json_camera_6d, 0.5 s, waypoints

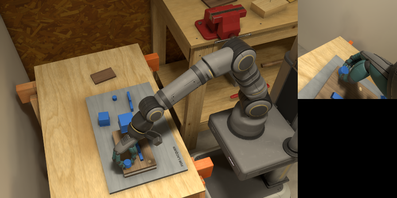R -72 210 1067, 9 77 63, -95 26 -18, 19, tips 12 22 105, 20 55 105, 5 54 105. Base. Camera 1776, -2 -64 -77
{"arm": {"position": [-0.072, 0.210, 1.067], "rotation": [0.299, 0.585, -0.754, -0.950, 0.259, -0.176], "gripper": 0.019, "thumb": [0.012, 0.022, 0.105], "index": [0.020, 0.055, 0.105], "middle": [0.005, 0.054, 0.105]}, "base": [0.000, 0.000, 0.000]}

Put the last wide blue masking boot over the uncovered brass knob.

{"arm": {"position": [-0.071, 0.215, 1.069], "rotation": [0.298, 0.628, -0.719, -0.952, 0.249, -0.177], "gripper": 0.004, "thumb": [0.013, 0.033, 0.102], "index": [0.019, 0.048, 0.103], "middle": [0.005, 0.050, 0.104]}, "base": [0.000, 0.000, 0.000]}
